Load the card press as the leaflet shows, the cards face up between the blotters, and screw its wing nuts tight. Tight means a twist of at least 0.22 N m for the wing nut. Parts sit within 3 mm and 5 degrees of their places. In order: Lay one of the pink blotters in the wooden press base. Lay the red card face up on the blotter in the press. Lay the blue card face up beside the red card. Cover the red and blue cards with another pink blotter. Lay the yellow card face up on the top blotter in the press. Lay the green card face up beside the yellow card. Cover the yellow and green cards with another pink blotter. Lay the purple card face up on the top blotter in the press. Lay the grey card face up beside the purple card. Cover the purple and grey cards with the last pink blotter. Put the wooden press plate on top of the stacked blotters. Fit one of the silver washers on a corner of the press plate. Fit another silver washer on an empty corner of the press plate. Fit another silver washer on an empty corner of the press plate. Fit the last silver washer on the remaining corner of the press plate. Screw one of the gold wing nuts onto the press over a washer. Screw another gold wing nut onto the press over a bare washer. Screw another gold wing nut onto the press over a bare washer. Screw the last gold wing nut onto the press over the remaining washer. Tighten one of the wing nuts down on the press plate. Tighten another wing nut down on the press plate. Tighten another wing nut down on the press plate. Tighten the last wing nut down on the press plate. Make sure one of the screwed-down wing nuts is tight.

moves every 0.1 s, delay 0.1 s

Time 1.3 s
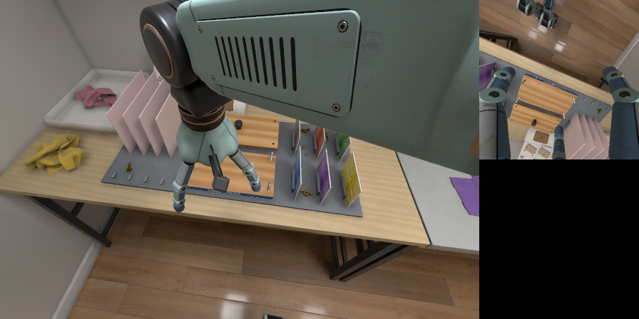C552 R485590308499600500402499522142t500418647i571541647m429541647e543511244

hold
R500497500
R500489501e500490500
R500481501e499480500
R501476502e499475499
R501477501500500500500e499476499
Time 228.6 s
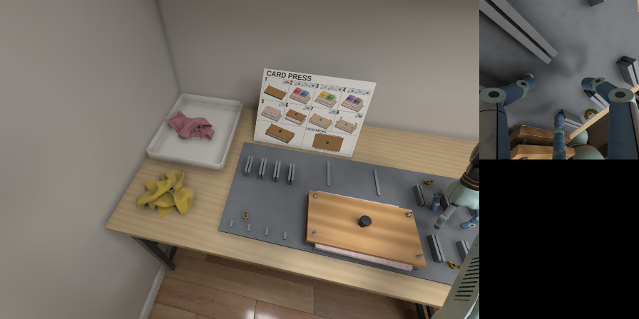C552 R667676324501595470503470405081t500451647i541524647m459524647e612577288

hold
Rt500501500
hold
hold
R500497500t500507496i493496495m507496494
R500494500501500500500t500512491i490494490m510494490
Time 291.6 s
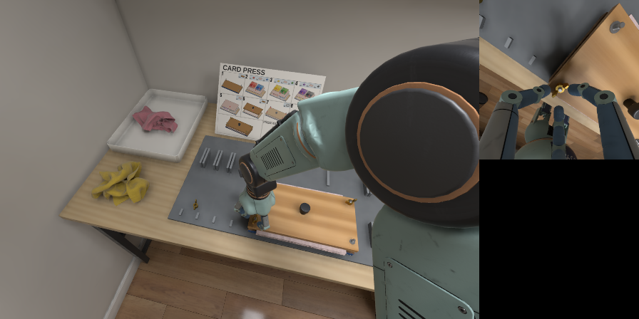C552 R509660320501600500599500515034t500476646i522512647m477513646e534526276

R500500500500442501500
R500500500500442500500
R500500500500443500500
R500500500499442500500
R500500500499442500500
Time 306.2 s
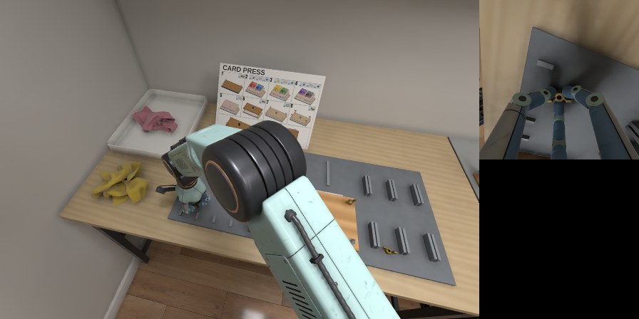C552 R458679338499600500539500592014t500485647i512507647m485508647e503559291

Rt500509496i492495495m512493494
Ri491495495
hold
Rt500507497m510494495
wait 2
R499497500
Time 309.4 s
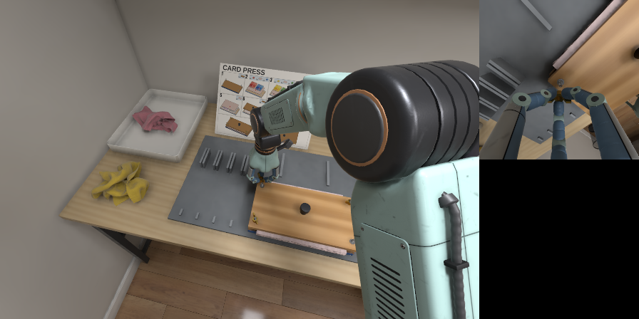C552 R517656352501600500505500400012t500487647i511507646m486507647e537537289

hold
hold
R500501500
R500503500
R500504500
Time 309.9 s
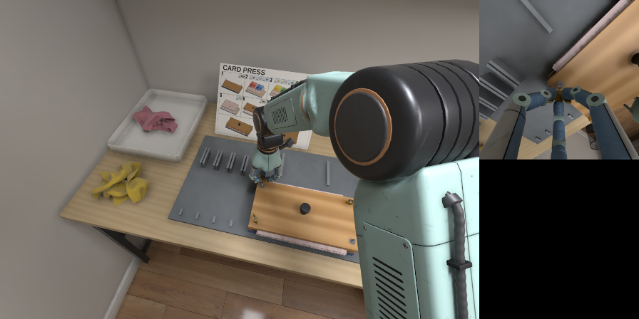C552 R517656352501600500506500400012t500487647i511507646m486507647e537537289

R499505500
R499505500t499507497i492496497m511494495
R500505500
R500506499
R500506499
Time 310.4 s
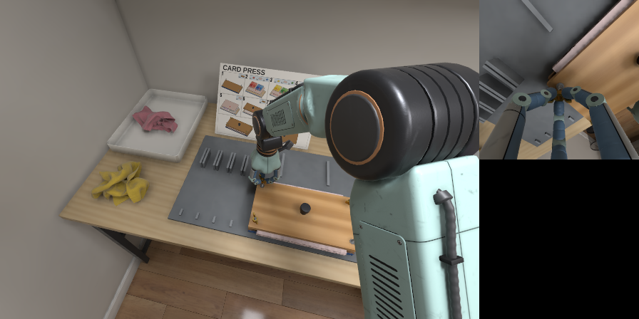C552 R517659352501600500505500400012t500487647i512507647m486508647e537539290

R500506500
R500506500
R500505500
R500505500
R500506500
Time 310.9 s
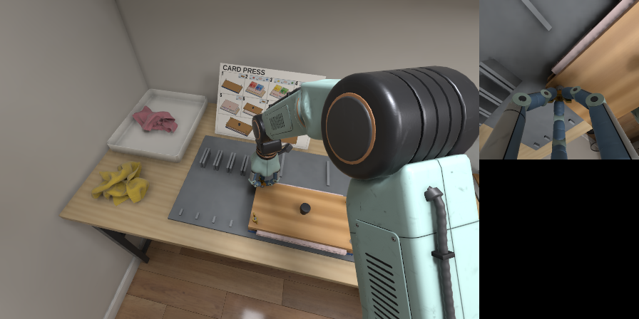C552 R517662352501600500505500400012t500487647i512507647m486508647e536541292

R500506500
R500505500
R500506500
R500506500
R499505500
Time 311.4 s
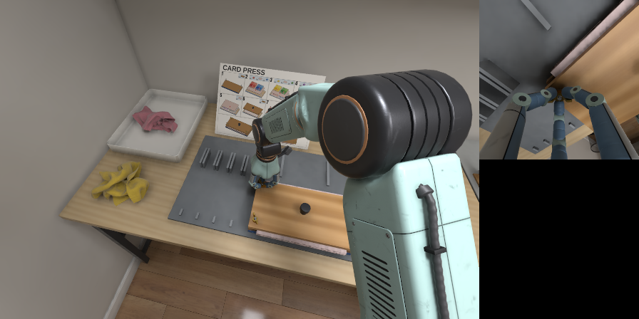C552 R517665352501600500505500400012t500487647i512507647m487508647e536542293

R500500500
hold
hold
R499500500
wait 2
R500501500500523500500
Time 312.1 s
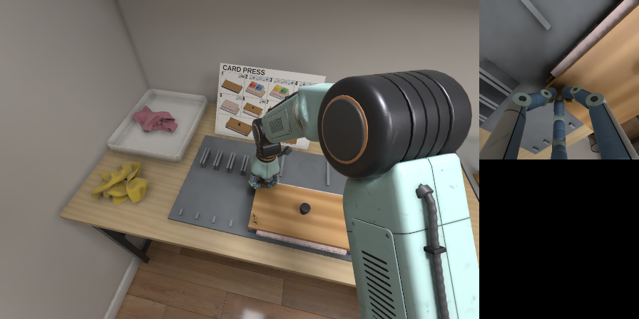C552 R517665352501600500505500400012t500487647i512507647m487508647e536542293

R500502499501546500500t499506498i490496495
R500502499501553500500
R500501498500555500500
R500502498500556500500
R500502498500555500500
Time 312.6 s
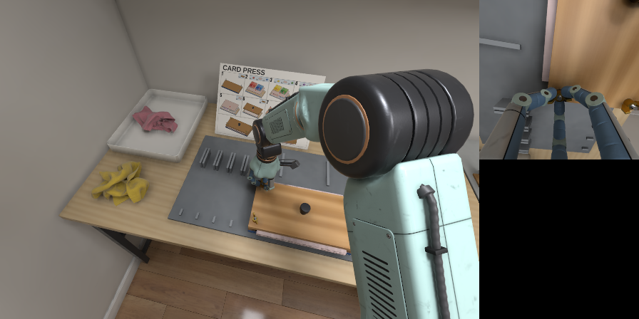C552 R517665352500600500429500430012t500487647i513505647m487508647e536542293

R500501498500555500500
R499501498499555500500t499507497i490499496
R499502498499555500500
R499502498500555500500
R499501498500556500500
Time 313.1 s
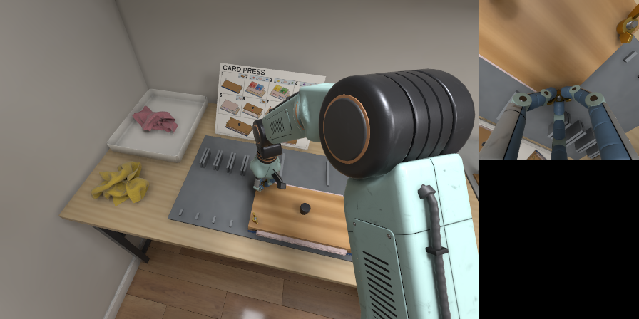C552 R517665351500600500401500516012t500487647i512505647m487508647e536542293

R498501498500555500500t499506497i490501496m510492494
R498501499500555500500
R498501499500555500500
R498501500500556500500
R499501500500555500500
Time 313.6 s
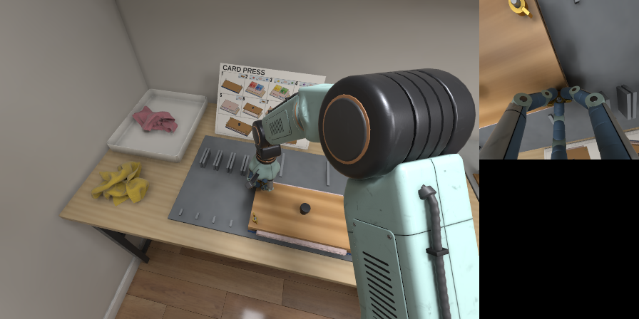C552 R516665351500600500474500596011t500489646i511505646m485509648e536541292

R499501500500555500500t499504498i492501497
R499501500500555500500t499504498
R499501500500556500500t499504498
R499501500500555500500t499504498i491500496
R500501500500556500500t499503498
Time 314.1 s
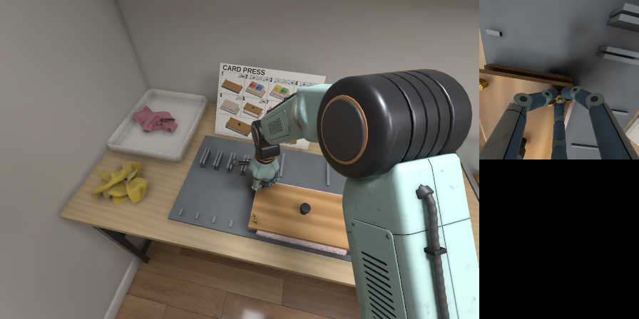C552 R516665351500600500570500572011t500489646i511507647m485509647e535542293

R500501500500555500500t499503499
R500501500500555500500t499503499i490499496m512491494
R500501500500556500500t499503499
R501501500500556500500
R501501499500555500500t499503498
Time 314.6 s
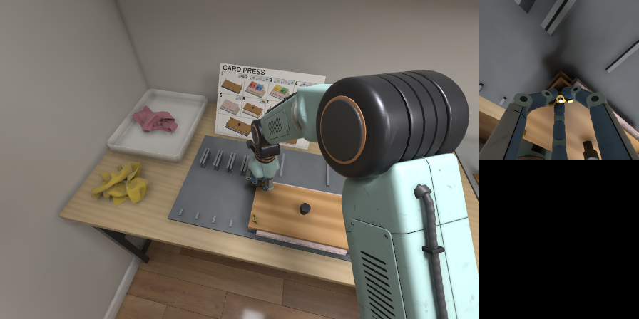C552 R516665352500600500597500476011t500489646i512506646m486508647e536542293

R500501499500555500500t499503498
R500501499500552500500t499504498
R500501499500532500500
hold
hold
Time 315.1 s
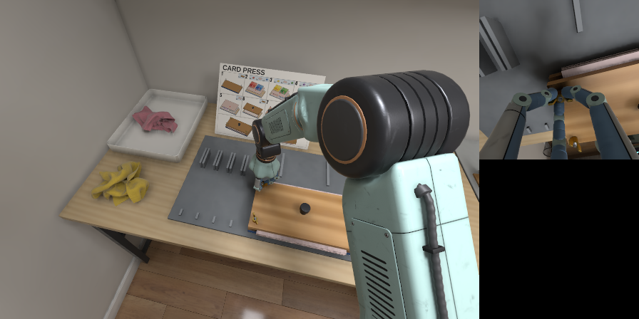C552 R517666352500600500550500413011t500488646i513506647m487507647e536542293

R499501499500500500500
hold
hold
R500500500500500500500
hold
hold
hold
R500500500
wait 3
Rt499504498i491498496m512493493
R499501499500499500500t500502499i495500498m506497497
R499501499500498500500t500499500i500501500m499500500
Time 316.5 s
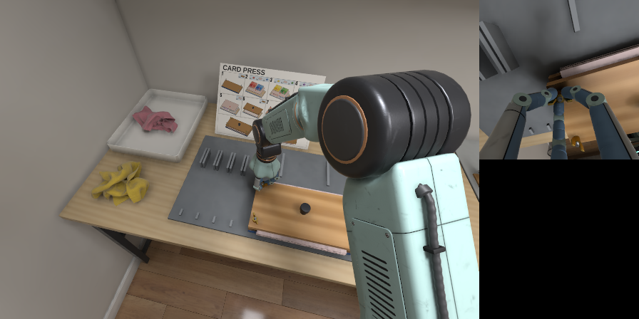C552 R517665352500600501550500413011t500488646i512506646m486507647e536542293

R499500499500497500500t500498500i502502500m498501500
R499499499t500496500i503503500m496502500
R499492498500499500500t500489500i508506500m491505500
R500484497500496500500i509507500m493504500
R500485497500477500500i507507500m496503500
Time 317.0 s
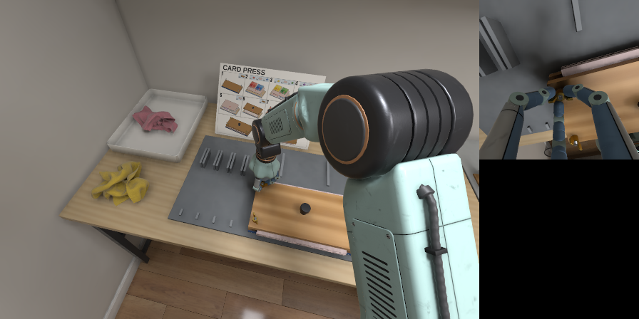C552 R517663351500600501553501415026t500480647i519509647m481511647e536540291

R500490499500456500500i504506499
R500496500499446500500i500501500
R500499501499445500500i498499500
R500500501500444500500i497498500m500500499
R501500500500446500500
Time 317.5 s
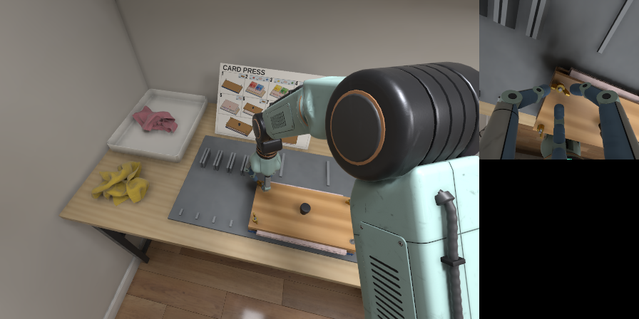C552 R517659351500600500599500485035t500475647i523514647m478513647e537538290

R501500500500446500500i499499500
R500500500500444500500
R500500500499445500500
R500500500499445500500
R500500500500446501500
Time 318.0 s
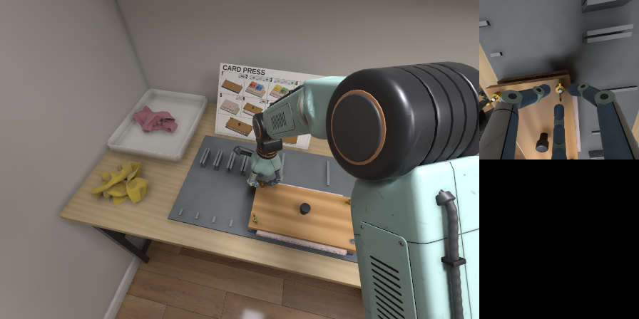C552 R517659351500600500571500571033t500475647i522512646m479512646e537538290

R500500500500445501500
R500500500500444500500
R500500500500444500500
R500500500499445500500
R500500500499445500500
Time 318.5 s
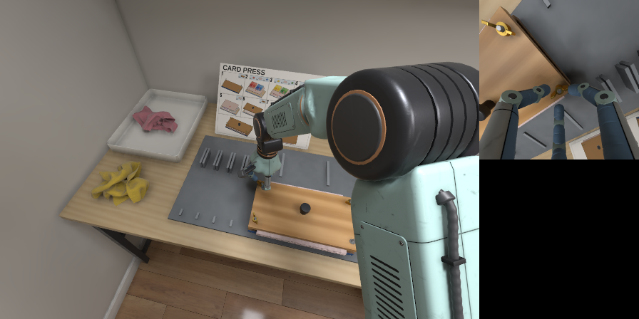C552 R517659351499600500465500594033t500475647i522512646m479512646e537539290

R500500500500445500500
R500500500500445500500
R500500500500445500500
R500500500500445500500
R500500500500445500500
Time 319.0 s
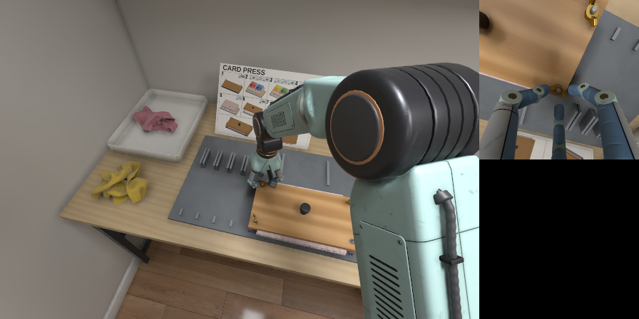C552 R517659351500600499401500517033t500475647i522512646m479512646e537539290

R500500500500445500500
R500500500500445500500
R500500500500446500500
R499500500500445500500
R499501500500449500500
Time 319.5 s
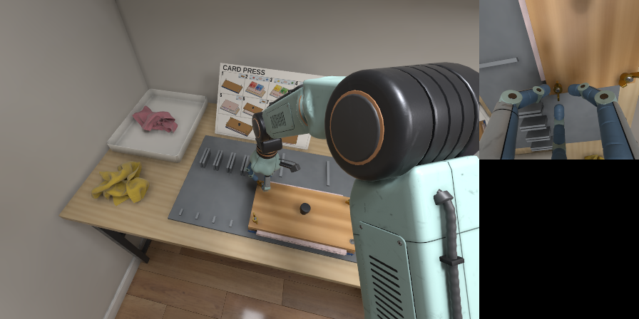C552 R517659351501600500436500423033t500475647i522512646m479512646e536539290

R500507500500469500500
R501514500499489500500
R500514500
R500510500500500500500
hold
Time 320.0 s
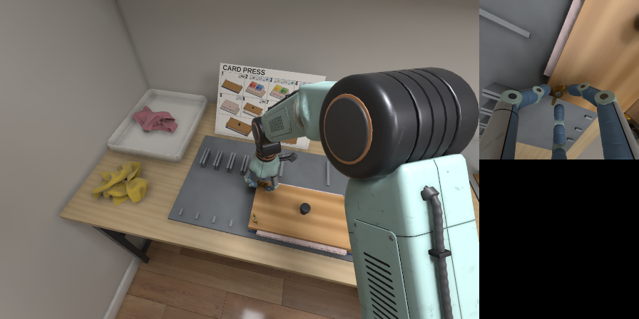C552 R517664351501600499469500405033t500475647i521512646m479512646e536541292

R500502500
hold
R500500500
Rt500505500i496498500m504498500
R500500500500501500500
R500500500t500505500i496498500
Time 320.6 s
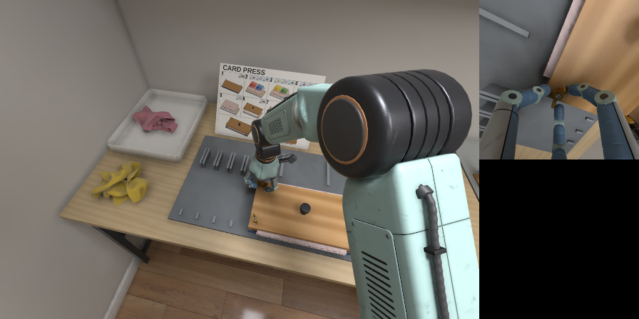C552 R517665351501600500469500405032t500476647i521512646m479512646e536542293

R500500500500502500500t500505500i496497500m504498500
Rt500505500i496497500m504498500
R500500500500502500500t500505500i496497500m504498500
R500500500500504500500t500500499i496498500m504498500
R500500499500508500500t500499499i496498500m504497500
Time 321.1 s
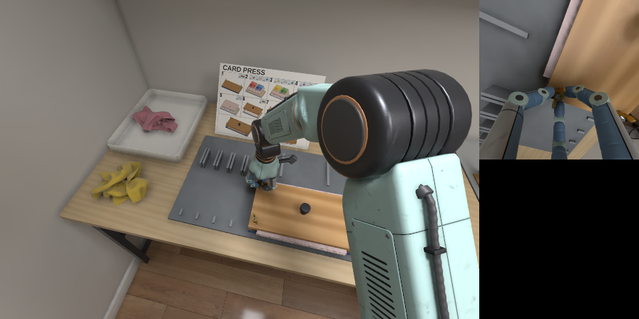C552 R517665351501600500466500406018t500483647i515508647m485509646e536542293

R500500499500515500500i495498500m504497500
R500500500500530500500i495497500m504497500
R500500501500546500500i500500499m505497500
R500500502501553500500m505495499
R500501502501554500500i501501499m505494499
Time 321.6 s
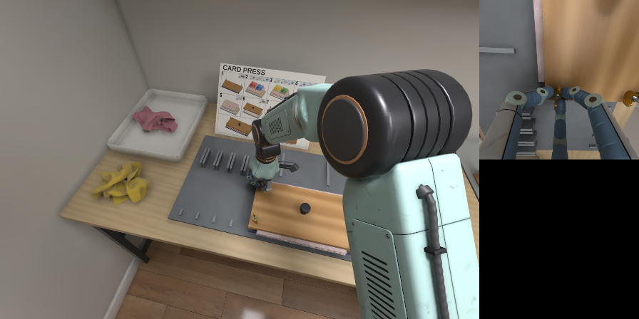C552 R517665351500600499421500438014t500482647i511506647m490509648e536542293

R501500501500554500500m505493499
R502500500500554500500t500504499i495497498m505493496
R502501500500555499500t500508497i490494495m510490492
R502501500499554500500t500511495i486492492m514487488
R502500499500554500500i488493493m514486489
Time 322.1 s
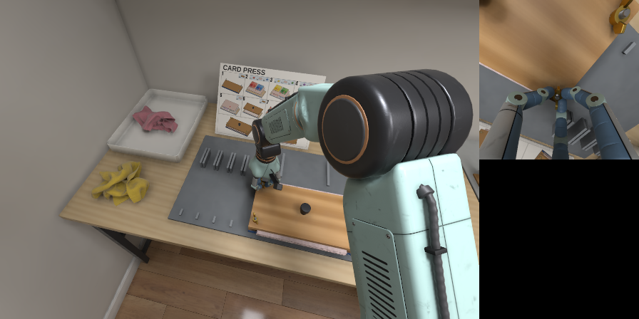C552 R516665352500600500403500525011t500483646i510506646m492510648e536542293

R502500499500554500500m513486490
R502500498500553500500m512486491
R502500498500554500500
R501500497500555500500
R501500497499555500500
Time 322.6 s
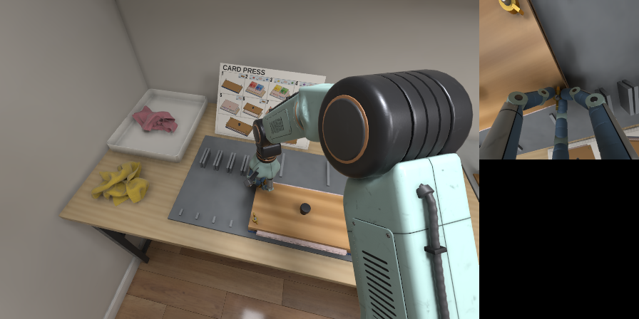C552 R517665352499600500479499598010t500484646i510506646m493510647e536542292

R501500497499555500500
R500500497500554500500t500508496m512485490
R500500496500554499500
R499500496500554500500
R499500497500554500500
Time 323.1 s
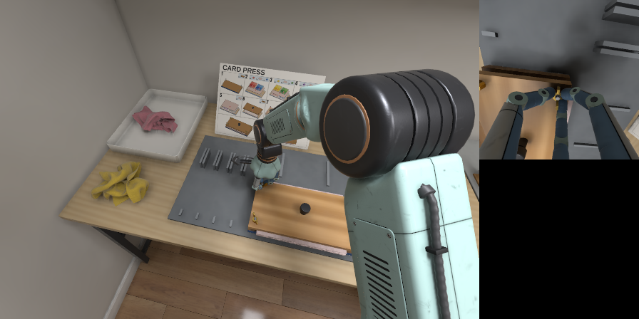C552 R517665352500600501565500576010t500484646i510506646m493510647e536542292

R499500497500555500500i488492493m511484491
R498500497500554500500
R497500498500554500500
R497500498500554500500
R497500498500554500500
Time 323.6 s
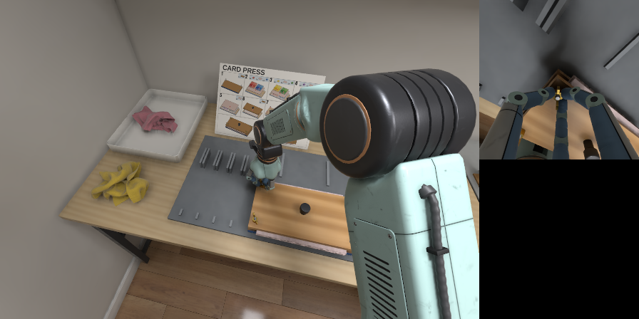C552 R517666351500600501597500474010t500484646i510506646m494509647e536542292

R497500499500554500500
R497500500500550500500
R497500500500532500500m509484491
hold
hold
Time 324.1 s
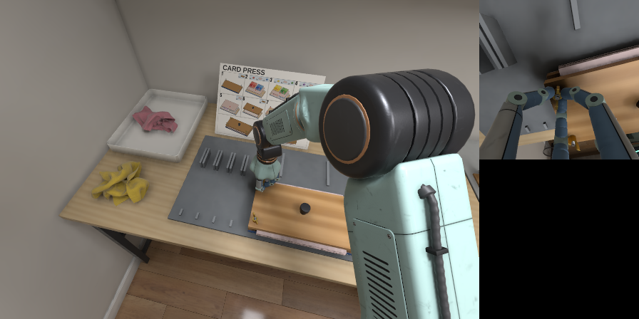C552 R517666351500600500551500414010t500483646i510505646m494509647e536542293

R497500501500500500500
hold
hold
R499500500500500500500
hold
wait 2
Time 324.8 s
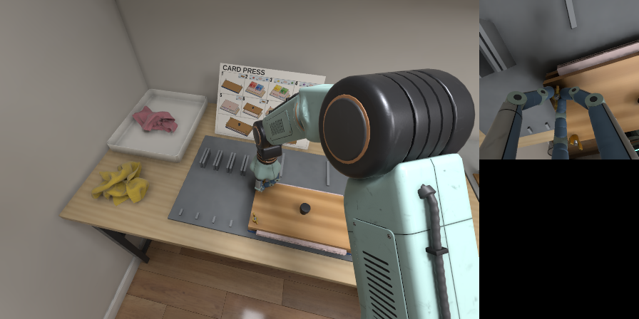C552 R517666351500600500549500413010t500482646i510505645m493507647e536542293

R500500500500500500500
hold
hold
hold
R500500500t500511495i489495493m509486492
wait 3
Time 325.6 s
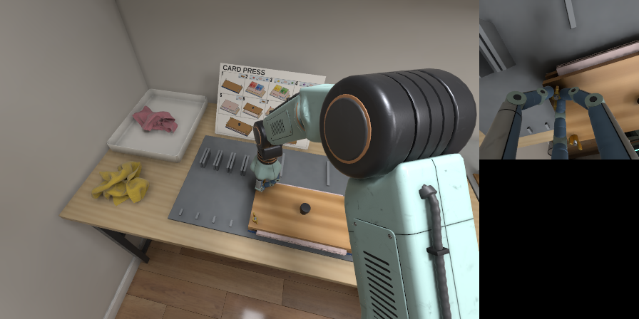C552 R518666351500600500549500413009t500482646i509504645m492507647e536541292

hold
R498500501500499500500t500506498i494497497m506493496
R496500502500497500500t500501500i499500500m501499500
R497499502501497500500t500498500i501501500m498501500
R498498501501498500500t500495500i502501499m496501500
R498492501500498500500t500490500i509504499m487504499
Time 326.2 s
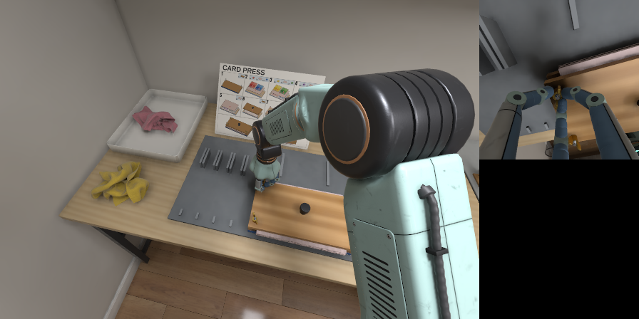C552 R517665351500600501552500415015t500480646i512507646m492510647e536541292

R498485502500495500500t500494500i510505500m484504499
R498485501500476500500t500499501i509505501m484503499
R499490500500455500500t500502500i504503501m488500498
R500496500499444500500m498499500
R500499500499442500500m503499501
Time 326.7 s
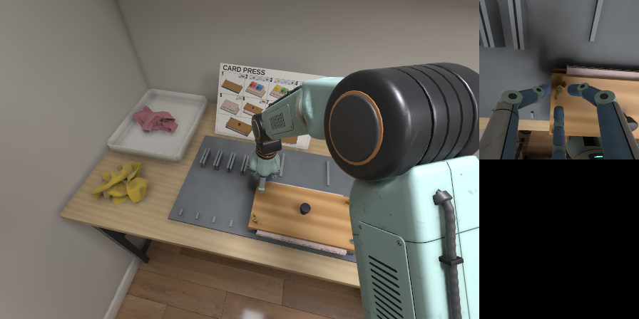C552 R516660351500600501585500447036t500476647i521512646m474514645e536539290

R500500500500442500500
R500500500500443501500
R501500500499443501500m502499500
R501500501499442500500
R500500501500442500500
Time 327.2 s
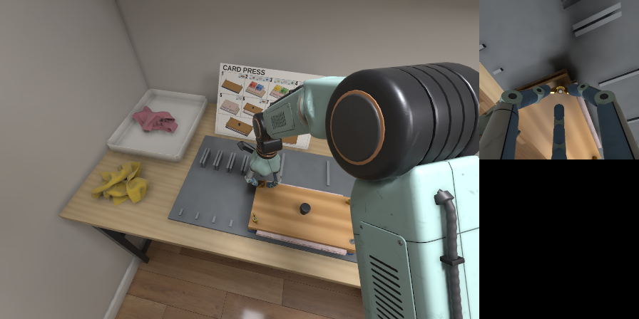C552 R517660351500600500580500560033t500476646i521512646m478512647e537539290

R500500500500443500500
R500500499500443500500
R500500500500442500500
R500500500499443500500
R500500500499442500500
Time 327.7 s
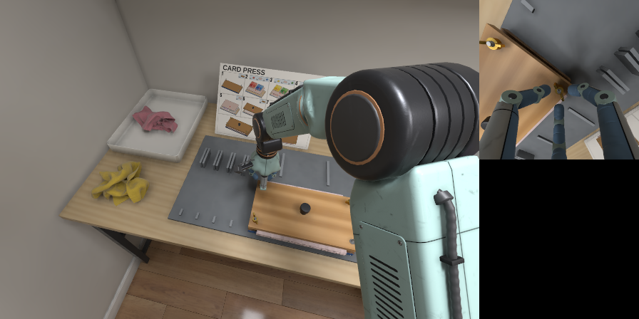C552 R516659351500600500484500599033t500476646i521512646m479512647e537539290

R500501500500443501500
R500501500500442501500
R500500500500442500500
R500500500500442500500
R500500500500442500500
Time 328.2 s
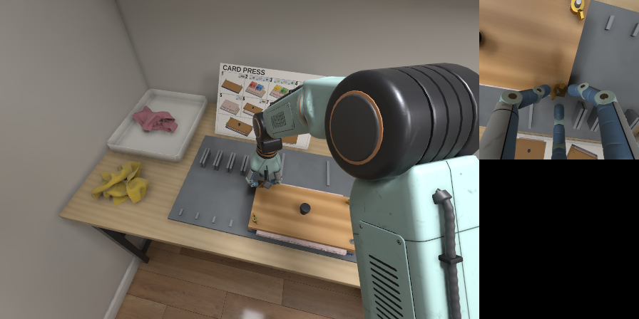C552 R516660351500600500405500532033t500476646i521512646m479512647e537539290

R500500500500443500500
R500500500500442500500
R500500500500443500500
R500500500500442500500
R500500500500442500500
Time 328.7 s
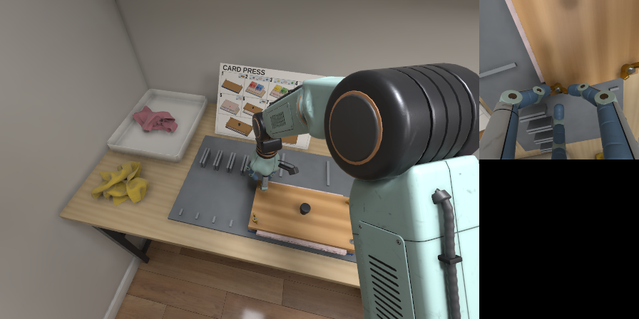C552 R516660351500600500420500440033t500476646i521512646m479512647e536539290

R500500500500441500500
R500501500500445500500
R500507500500466500500
R500513500500489500500
R500513500
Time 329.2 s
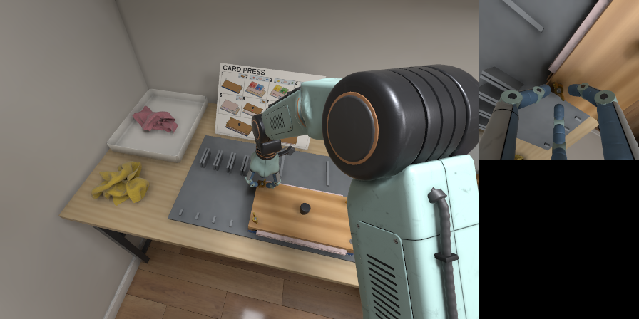C552 R517663351501600500492500400033t500476646i521512646m479512647e536540292

R500509500500500500500
hold
R500501500
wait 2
Rt500501500i499499500m502499499
Rt500505498i494497498m507496497
Rt500501500i499499500m502499500
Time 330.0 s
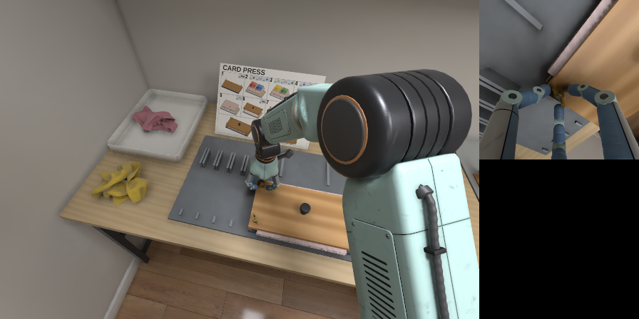C552 R516665351501600500493500400032t500476646i521512646m479512647e536542293

Rt500504499i494497498m506497498
R500501500t500499500i500500501m500500501
R500502500t500504499i494497498m505497498
R500503500t500508497i490494495m510495495
R500503500t500509497i489494495m511494495
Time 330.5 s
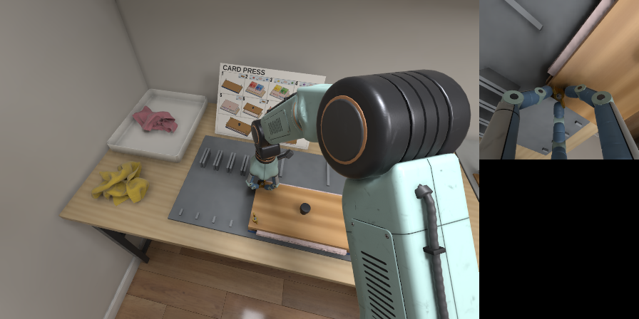C552 R516666351501600500492500400020t500481645i515509645m485508645e536542293

R500503500t500496502i505503503m496503503
R500503500t500494503i507503503m492506504
Rt500493503i508503503m491508504
Ri505502502m493506503
Rt500495502i504502502
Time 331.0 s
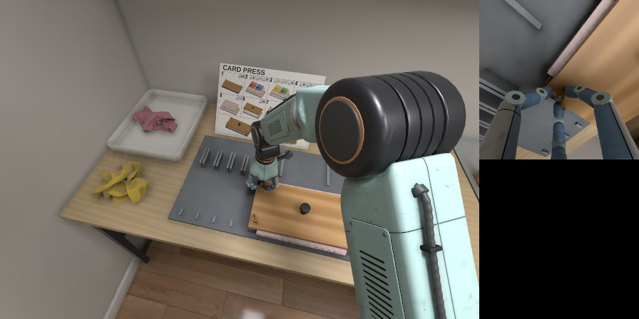C552 R516666352501600500492500400024t500480646i518510646m483510646e535542293

hold
Rm495504502
Rt500504501i496498501m503498501
Rt500505500i496498500m504498500
Rt500506500i495497500m505497500
Rt500507499i494497499m506496499
Rt500506500i495497500m505497500
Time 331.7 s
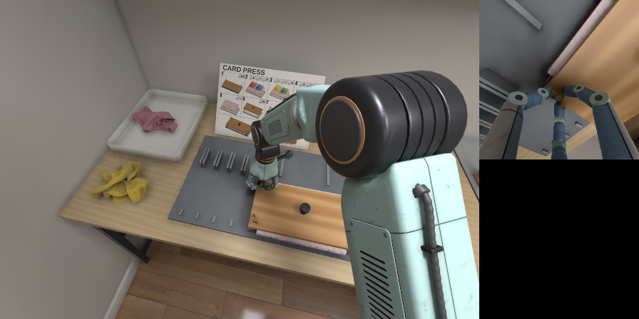C552 R516666352500600500492500400019t500483647i515509647m485509647e535542293

Rt500502499i498499499m502499499
R500502499t500506496i492494495m507497496
Rt500510494i486491491m512494492
Rt500514493i483489490m515493491
R500502499i484489490m513495493
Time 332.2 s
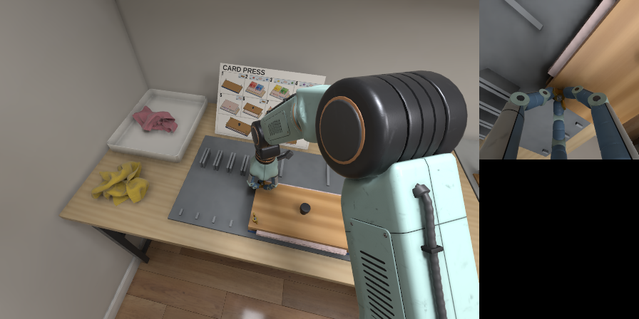C552 R516666352501600500492500400012t500486646i513508646m489505645e535542293

Rt500512494
R500503499i485488491m512496494
hold
hold
Ri486488491
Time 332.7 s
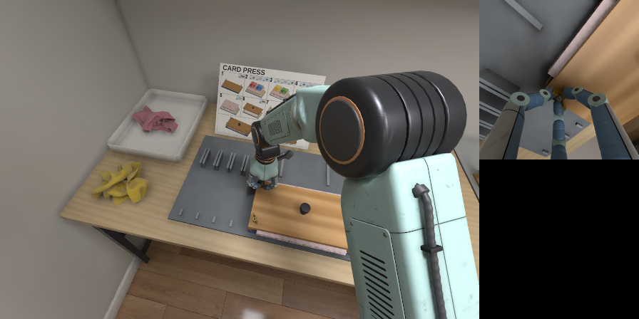C552 R516666352501600500492500400011t500486646i512508646m489506645e535542293

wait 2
R500503499500512500500i487487491m512497494
R500503499500534500500
R500502499500548500500
R501503499500554500500
R501503499500555500500i484490490m509496495
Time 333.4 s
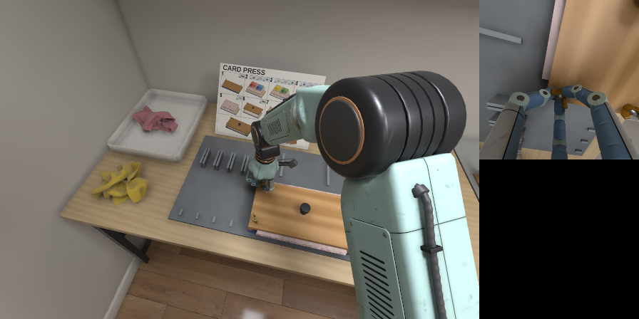C552 R516666352501600500435501424011t500486646i514506646m491506644e535542293

R501503498500555500500
R501502497500555500500
R500503497500555500500
R500503497500554500500
R499503497500555501500
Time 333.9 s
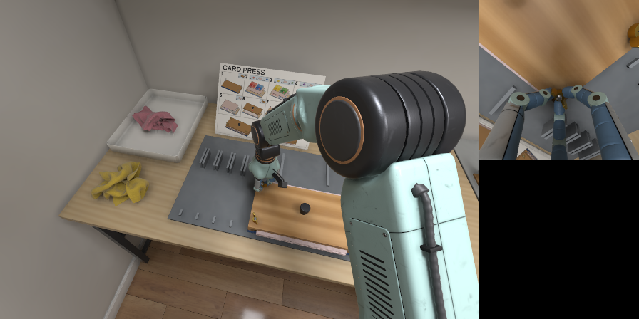C552 R517666352501600501401501515011t500486646i513506646m490506645e535543293

R499503497500555501500
R498503497500555500500
R498503497500554500500
R497503497500555500500
R497503497501555500500
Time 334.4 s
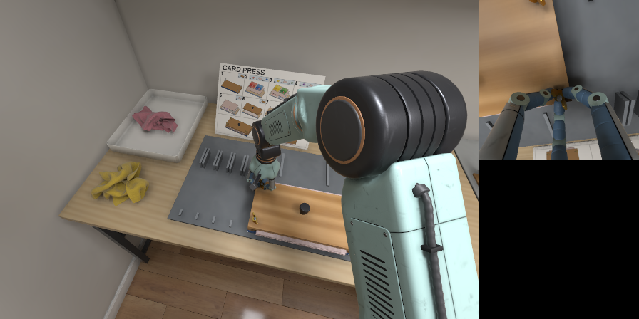C552 R517667352501600500451500587011t500486646i513507646m490506645e535543293

R497503498501555500500
R497503499501555501500
R497503499501555501500
R497503500500556500500
R497502500500554500500
